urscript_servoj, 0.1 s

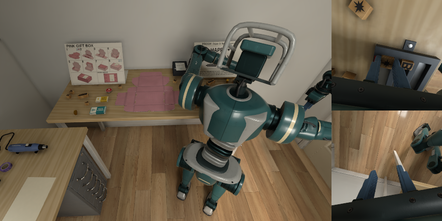R joints 121 82 -102 121 -77 103 -19, 341 -359 147, 1 0 -100, -86 50 0, 42. L joints 101 15 -104 101 -81 77 24, 401 1 32, 0 0 -100, -87 -50 0, 25. Torso joints 276. Base. Camera -581 16 801, 60 33 -72, 47 -88 -1
servoj([2.1093, 1.4315, -1.7786, 2.1159, -1.3359, 1.8023, -0.3386]) # right
rq_move(157) # right
servoj([1.7670, 0.2591, -1.8225, 1.7594, -1.4145, 1.3425, 0.4110]) # left
rq_move(197) # left
set_torso([0.276])
set_base([0.000, 0.000, 0.0000])

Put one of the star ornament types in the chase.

rq_move(162) # left
